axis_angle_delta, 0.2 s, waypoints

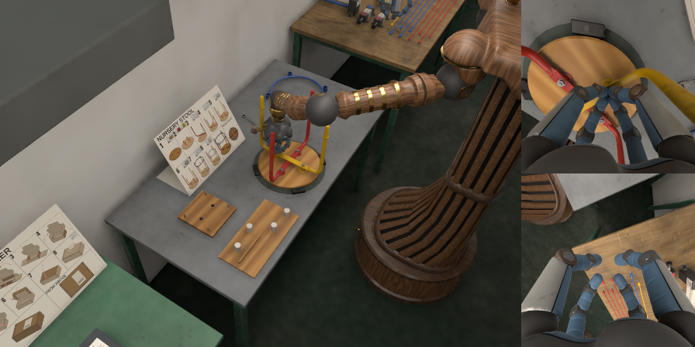R 539 -487 388, 0 0 -100, 43 -90 0, 40, tips 0 -30 179, 30 0 179, 0 30 179, -29 0 178. L 683 344 72, -1 0 -100, 99 14 -1, 7, tips 0 13 179, 14 0 180, -1 -13 180, -13 1 179. Base. Camera -42 1617 1579, 35 -55 -75, -84 -54 1

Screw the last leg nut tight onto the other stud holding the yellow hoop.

right position: 0.0 0.0 0.0; rotation: -0.36 0.90 0.26 0.2; gripper: 3.9; index: 0.0 0.0 0.0; middle: 0.0 -0.1 0.0; ring: 0.0 0.0 0.0
left position: 0.0 0.0 -0.2; rotation: -0.02 -0.01 -1.00 20.6; gripper: 0.1; thumb: 0.0 -0.1 -0.1; index: 0.0 -0.1 0.1; middle: 0.2 0.5 -0.3; ring: 0.0 0.0 0.0
base: 0.0 0.0 0.0
